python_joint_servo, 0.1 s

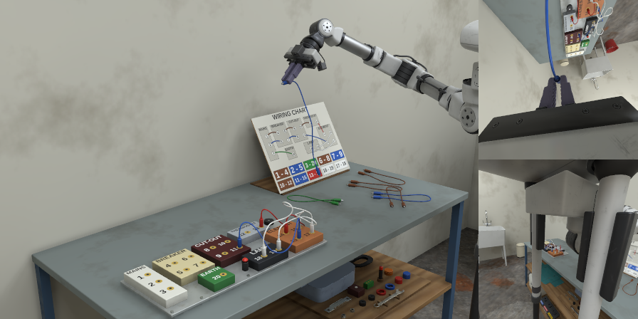R joints 23 101 -64 83 119 -72 155, 746 335 449, 0 75 -66, -100 -1 -1, 10. Torso joints 670. Base. Camera -545 1742 772, 70 -65 -30, -68 -73 -2
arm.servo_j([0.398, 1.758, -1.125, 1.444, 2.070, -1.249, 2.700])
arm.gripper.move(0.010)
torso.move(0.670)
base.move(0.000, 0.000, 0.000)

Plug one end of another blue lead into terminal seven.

arm.servo_j([0.386, 1.794, -1.092, 1.394, 2.092, -1.293, 2.700])
arm.gripper.move(0.000)
